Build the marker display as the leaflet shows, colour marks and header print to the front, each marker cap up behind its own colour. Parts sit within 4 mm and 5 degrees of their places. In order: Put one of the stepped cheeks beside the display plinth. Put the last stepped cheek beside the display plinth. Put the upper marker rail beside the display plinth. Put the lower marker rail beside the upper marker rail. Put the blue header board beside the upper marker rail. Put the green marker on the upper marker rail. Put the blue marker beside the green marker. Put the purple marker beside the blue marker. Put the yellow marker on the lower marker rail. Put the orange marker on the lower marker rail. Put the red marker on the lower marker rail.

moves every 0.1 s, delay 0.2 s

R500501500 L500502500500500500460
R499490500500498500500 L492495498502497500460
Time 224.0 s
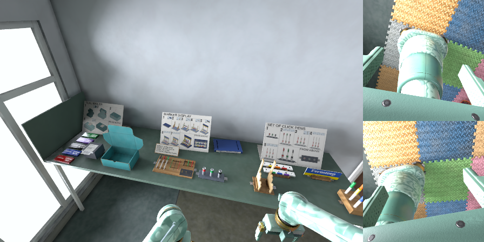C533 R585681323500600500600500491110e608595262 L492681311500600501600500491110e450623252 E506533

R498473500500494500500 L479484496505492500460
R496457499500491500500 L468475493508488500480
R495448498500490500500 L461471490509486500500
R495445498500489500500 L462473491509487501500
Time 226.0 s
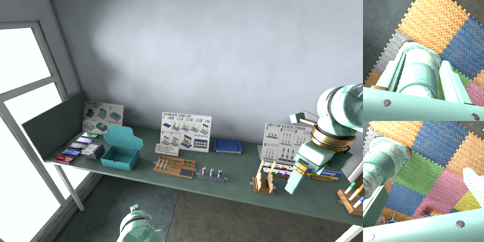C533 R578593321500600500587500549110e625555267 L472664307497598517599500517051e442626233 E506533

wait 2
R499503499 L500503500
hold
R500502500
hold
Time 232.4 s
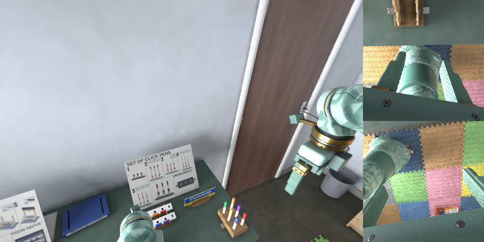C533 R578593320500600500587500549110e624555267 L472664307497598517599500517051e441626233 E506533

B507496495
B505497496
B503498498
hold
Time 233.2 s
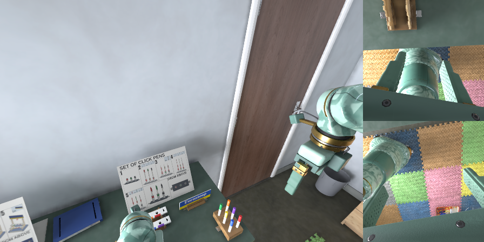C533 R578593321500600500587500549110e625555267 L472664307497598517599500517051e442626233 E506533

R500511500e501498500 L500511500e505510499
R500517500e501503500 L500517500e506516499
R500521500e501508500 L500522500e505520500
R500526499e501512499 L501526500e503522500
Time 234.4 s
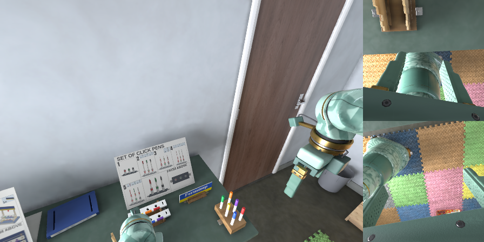C533 R578595320500600500587500549110e625551266 L472666306497598517599500517051e440627233 E506533

R500522499e500515501 L500522500e505521500
R500521499e500515501 L500521500e506521499
R500522500e500515501 L500522500e505521499
R499522500e500514501 L501523499e505521500
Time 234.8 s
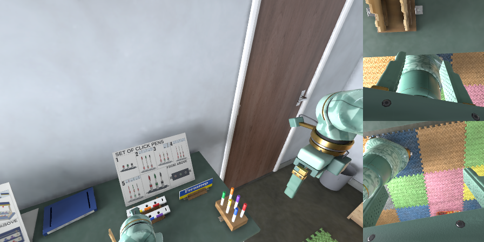C533 R578595319500600500587500549110e626550265 L471666306497598517599500517051e440627232 E506533

R499522500e500515501 L500523500e505521500
R500522500e501515501 L500522500e505521500
R500522500e501515501 L500522500e505521500
R500522500e501515501 L500522500e505521500
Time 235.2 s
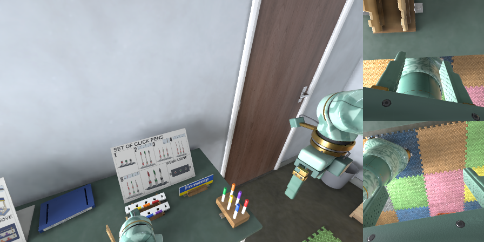C533 R578595319500600500587500549110e626548265 L471666305497598517599500517051e440626231 E506533

R500522499e501515501 L500523500e505521499
R500521499e501514501 L500521500e506521499
R500516500e501511501 L500516499e508521499
R500510500e501505501 L500510500e508515499
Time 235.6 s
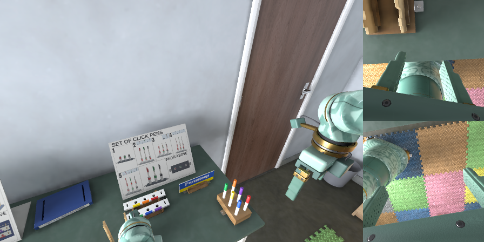C533 R578595317500600500587500549110e626547264 L471666304497598517599500517051e440626230 E506533

hold
hold
hold
hold
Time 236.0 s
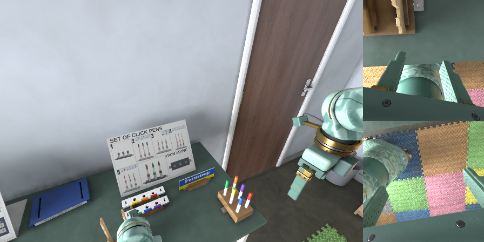C533 R578593317500600500587500549110e626546263 L471664303497598517599500517051e441626229 E506533

hold
E509503
E533511
E567521
E600532
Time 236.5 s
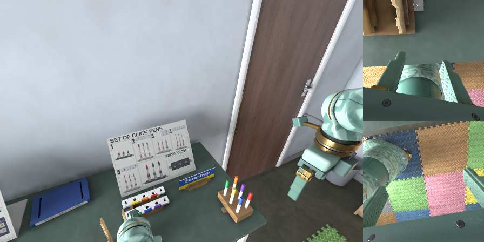C533 R579593315500600500588500548110e627546261 L472664303497598517599500515051e441626230 E507533

E624540
E634543
L500502499 E629541
E608534
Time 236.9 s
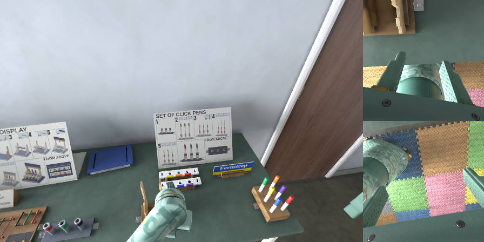C541 R608590278500600500600500509110e630543209 L505661309505598517597500475051e447623254 E530541

E574523
hold
hold
hold
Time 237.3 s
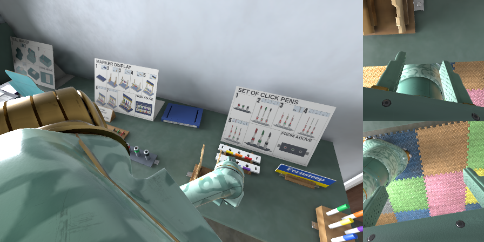C549 R618587227500600500594500465110e609540155 L540658300512598513576500435051e464620276 E556549

hold
hold
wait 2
Le501500509
Le498500530
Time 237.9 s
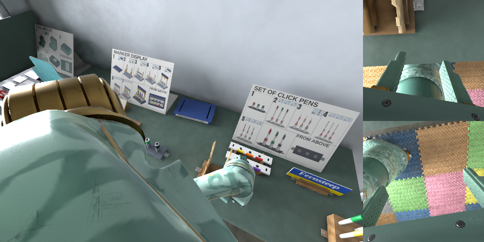C549 R618587224500600500593500463110e607540153 L541658299512598513575500434051e465620277 E557549

Le497498545
L500502501e499495550
Le503491552
Le506487552
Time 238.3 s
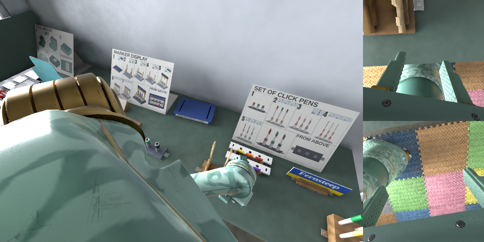C549 R618587224500600500593500463110e607540153 L541658299512598514575500434051e463619294 E557549

Le510483552
Le513479551
Le516475549
Le519472545
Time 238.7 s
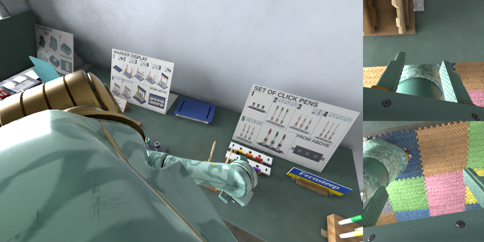C549 R618587224500600500593500463110e607540153 L541658299512598514575500433051e466612315 E557549

Le521470542
L500502501e523468538
Le525467534
Le527465530
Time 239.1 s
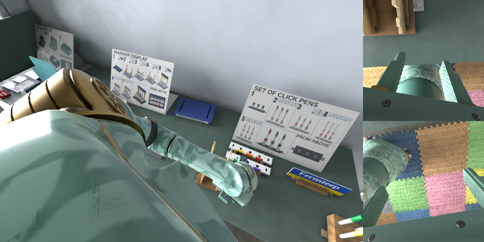C549 R618587224500600500593500463110e607540153 L541658299512598514574500433051e474601332 E557549

Le528464526
L500500500e529464522
L499501501500499500500e520474514
Le509486507
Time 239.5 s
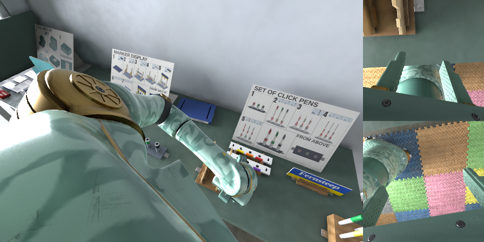C549 R618587224500600500593500463110e607540153 L541658299512598513574500433051e485588342 E557549

hold
hold
hold
L493505512503497498490
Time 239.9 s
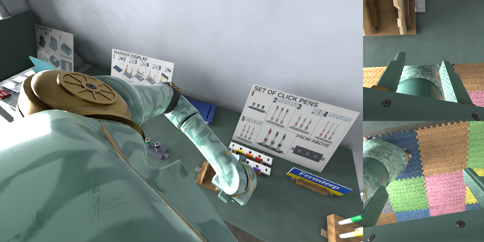C549 R618587224500600500593500463110e607540153 L541658299512598513575500434051e488585343 E557549

L484509526507493495500
L478511536511490493500
L476512539512489491500
L475513541513489491500
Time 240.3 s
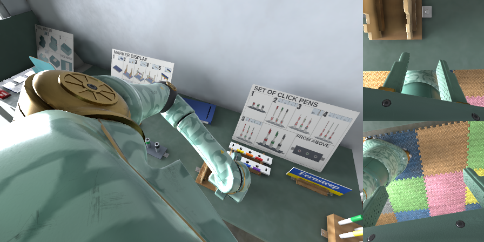C549 R618587224500600500593500463110e607540153 L537660306515597521579501439041e480585345 E557549

L476515541512490492500e472495506
L486520539510492494500e483496504
L496525534506495496500e493498502
L502527524503498498500e499501500
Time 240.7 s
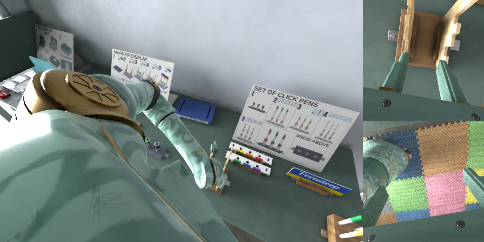C549 R618587224500600500593500463110e607540153 L527666323522589539588500452041e469585346 E557549

L503524513e503502498
L502517506
L501511502
hold
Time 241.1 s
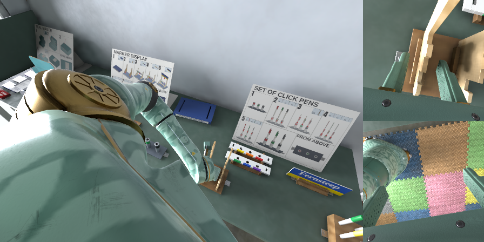C549 R618587224500600500593500463110e607540153 L528676332523587544589500455041e471587345 E557549

hold
hold
L500501500500500500460
hold
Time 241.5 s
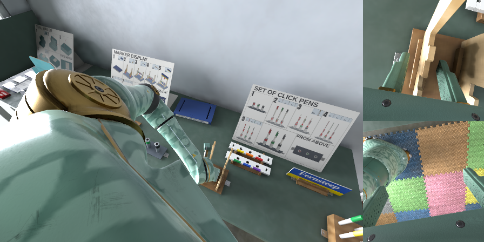C549 R618587224500600500593500463110e607540153 L528677332523587544589500454041e471587344 E557549

hold
hold
hold
hold
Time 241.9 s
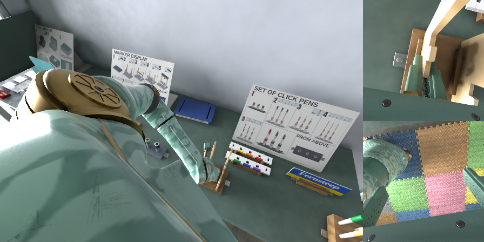C549 R618587224500600500593500463110e607540153 L528677332523587544589500454005e471587344 E557549

R501490499 L500489501
R502480499 L500475502
R501484500 L498465510500499500500
R499495500 L494462520e481469518
L491464532500498500500e476463519
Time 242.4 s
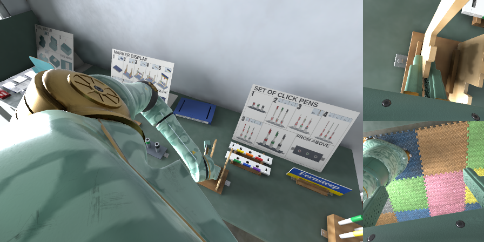C549 R619581224500600500593500463110e607537153 L528668334523587544589500455005e468583347 E557549

L489467540500498500500e472462516
L487470545500498500500e469462513
L486470546500498500500
L487471545500498500500
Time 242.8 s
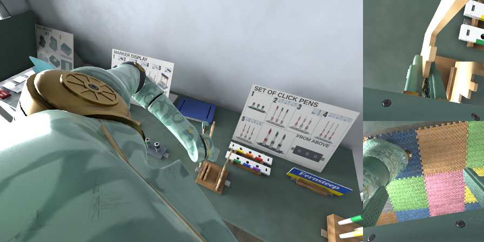C549 R619581224500600500593500463110e607537153 L524655346522587544590500456005e457569354 E557549

L487470545500497500500
L487470545
L487471545501498500500
L487471545501498500500
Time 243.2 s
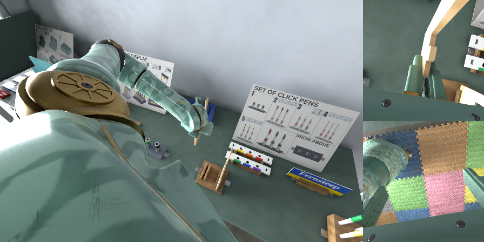C549 R619581224500600500593500463110e607537153 L518642366520587544591500459005e445557355 E557549

L486471546501497500500
L487470545
L487471543500498500500
L489476537500498500500
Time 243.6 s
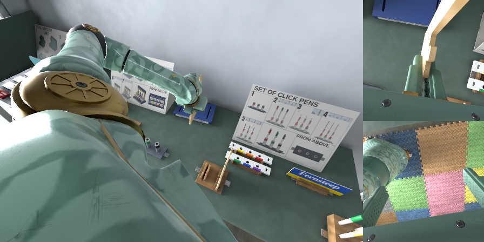C549 R619581224500600500593500463110e607537153 L513629384519587546593500462005e438549353 E557549

L491482529
L495490516
L498497506
hold
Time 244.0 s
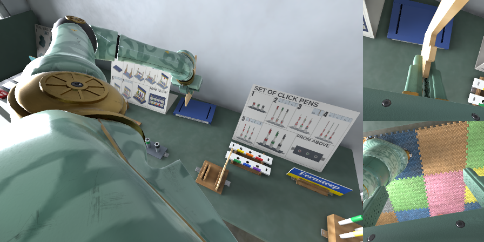C549 R619581224500600500593500463110e607537153 L509619399518587546593500464005e435547352 E557549

hold
hold
hold
R500503500 L500503500
R501509500e500501500 L500508500e498505499
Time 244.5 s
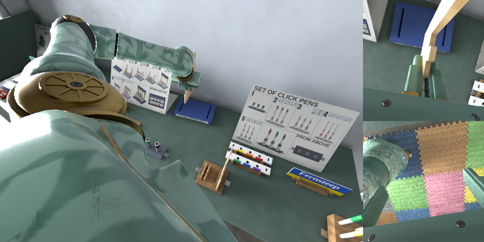C549 R619581224500600500593500463110e607537153 L509619399518587546593500464005e435547352 E557549

R501517500e501507500 L500516500e498514499
R500524500e501515500 L500523500e498521500
R500528500e502519500 L500528500e499523500
R500530500e502521500 L500531500e499524500
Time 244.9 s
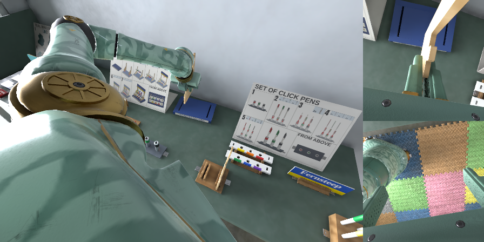C549 R618582224500600500593500463110e607534153 L508620399518587546593500464005e434546351 E557549

R500528500e502519500 L500528500500500500500e499522500
R500526500e502518500 L500525500e499520500
R500524499e502518500 L500523500e498519500
R500524499e503519500 L499524500e498519500
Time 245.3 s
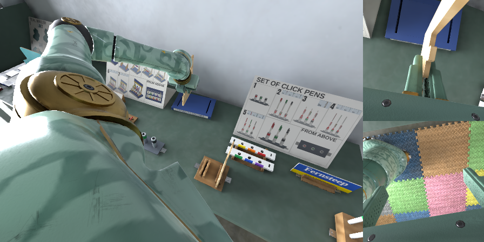C549 R616583223500600500593500463110e606536151 L506621398518587546593500464005e433547351 E557549

R500524500e503519500 L499524500e499518500
R500522500e503517500 L500522500e499516500
R499517499e502515500 L500517500e498513500
R499510499e501508500 L500509500e497506499
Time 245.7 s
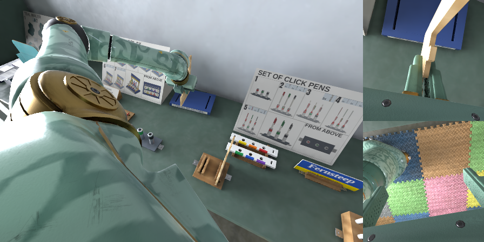C549 R614582221500600500593500463110e604534149 L503620396518587546593500464005e430545350 E557549

hold
hold
hold
hold
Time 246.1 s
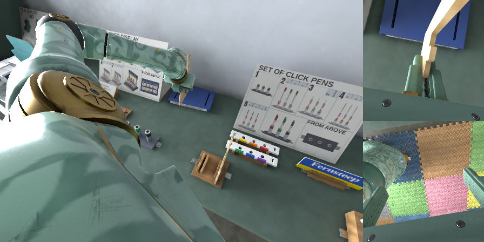C549 R613580220500600500593500463110e604534149 L503619396518587546593500464005e429545349 E557549

hold
L495507513500499500500
L491513528
L488518539500498500500
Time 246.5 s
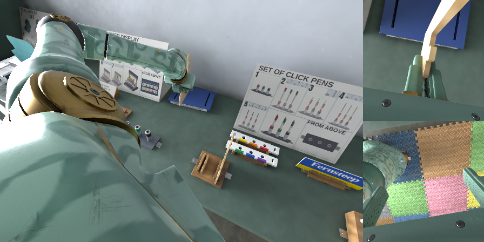C549 R613581220500600500593500463110e604535149 L502620399517587546594500465005e430546350 E557549

L487519543
L488516538501498499500
L490512528
L495507515
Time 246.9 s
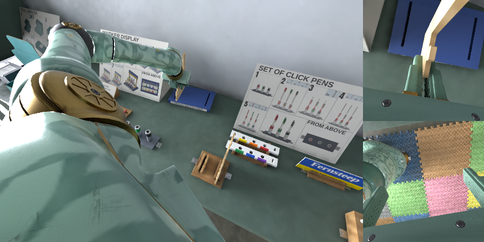C549 R613581220500600500593500463110e604535149 L497627415517587546594500467005e434551351 E557549

hold
hold
L499500500
L499502503
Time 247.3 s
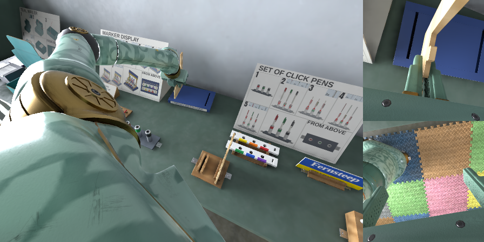C549 R613581220500600500593500463110e604535149 L496628418517587547594500467005e435553351 E557549

L499508515e505510501
L498514528
L497520537
L497520539501500500500
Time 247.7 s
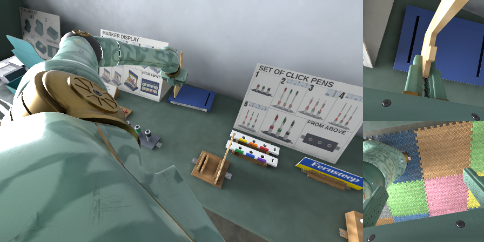C549 R613580220500600500593500463110e604534149 L495631423517587546594500467005e438557352 E557549

L498522526
L499520511
L499513503
L499505501
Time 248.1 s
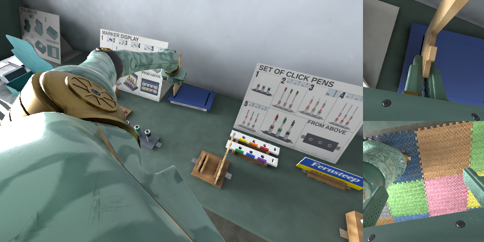C549 R613580220500600500593500463110e604534149 L495640434517587547594500467005e448566352 E557549

hold
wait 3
L500500501
hold
L501501501
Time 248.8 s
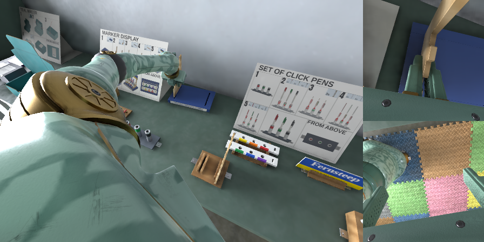C549 R613580220500600500593500463110e604534149 L495640435516587547594500467005e449567352 E557549

hold
hold
L499504501497500502500
L499508500494500502500
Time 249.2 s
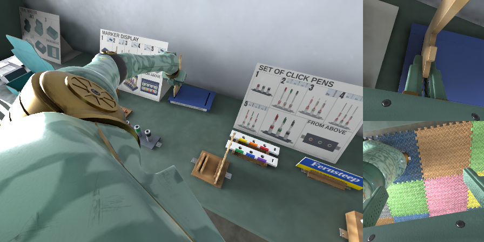C549 R613580220500600500593500463110e604534149 L495640435516587547594500467005e449567352 E557549

L501510500494500501500
L501509501
L500506502
L500503503501500500500
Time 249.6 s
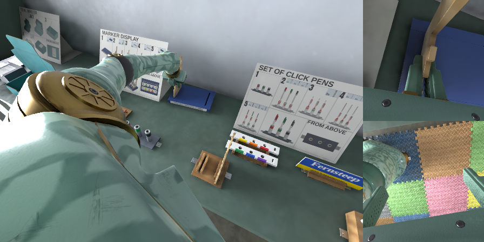C549 R613580220500600500593500463110e604534149 L495643435515590541594500467005e455570352 E557549

L500503503505499499500
L500504501507499498500
L499504500506500498500
hold
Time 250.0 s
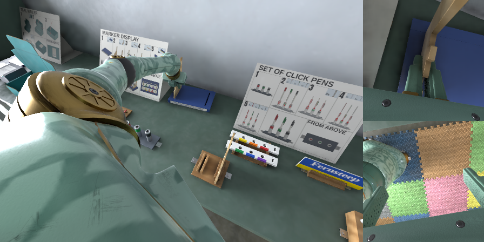C549 R613580220500600500593500463110e604534149 L495644435515588546595500468005e453570352 E557549

hold
hold
L500505502
L500509501
